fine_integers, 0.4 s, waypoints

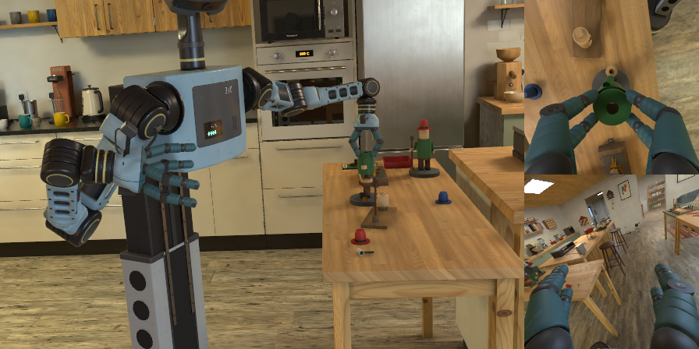R 286 -363 359, 75 64 -19, 56 -76 -33, 112, tips 19 -66 131, 19 66 131, -19 66 131, -19 -66 131. L 214 728 175, 2 -17 -99, -98 -19 1, 33, tips 19 25 130, 19 -25 130, -19 -26 131, -19 28 131. Base. Camera 953 -1235 599, -49 84 -22, 87 49 -7
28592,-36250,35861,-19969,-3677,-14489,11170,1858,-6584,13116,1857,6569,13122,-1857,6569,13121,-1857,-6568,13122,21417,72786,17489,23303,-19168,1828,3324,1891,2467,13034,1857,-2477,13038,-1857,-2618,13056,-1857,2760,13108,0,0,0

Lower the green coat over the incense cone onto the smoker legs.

28605,-36255,35860,-19954,-3674,-14496,11170,1858,-6583,13117,1857,6567,13123,-1857,6567,13123,-1857,-6567,13123,21459,72836,14611,23321,-19176,1834,1789,1783,1764,12835,1957,-1272,12636,-1757,-1127,12661,-1757,1136,12595,-11,14,1
